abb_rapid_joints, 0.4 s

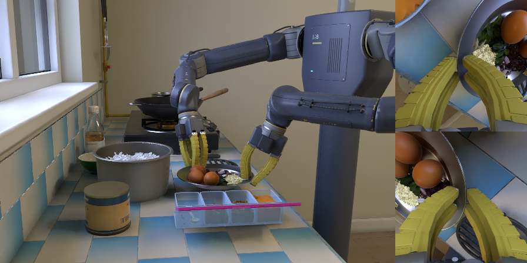R joints 77 23 -98 83 -107 65 -143, 633 -8 46, 2 38 -92, 7 -92 -38, 9. L joints 56 45 -74 114 -148 86 -98, 559 174 49, 27 -24 -93, 59 -72 36, 5. Camera 1191 1002 397, -48 -86 -20, -88 48 1
T_ROB_R: MoveAbsJ [77.3,22.7,-98.5,83.5,-107.1,65.0,-143.0], vmax, fine, tool0;
T_ROB_R: g_MoveTo 8.7;
T_ROB_L: MoveAbsJ [56.3,45.1,-73.9,114.1,-148.4,85.8,-98.4], vmax, fine, tool0;
T_ROB_L: g_MoveTo 5.5;

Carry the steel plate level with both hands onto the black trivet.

T_ROB_R: MoveAbsJ [77.9,29.0,-99.8,91.5,-109.1,64.4,-141.2], vmax, fine, tool0;
T_ROB_R: g_MoveTo 0.9;
T_ROB_L: MoveAbsJ [57.3,40.5,-76.6,117.6,-153.4,90.5,-92.9], vmax, fine, tool0;
T_ROB_L: g_MoveTo 0.0;
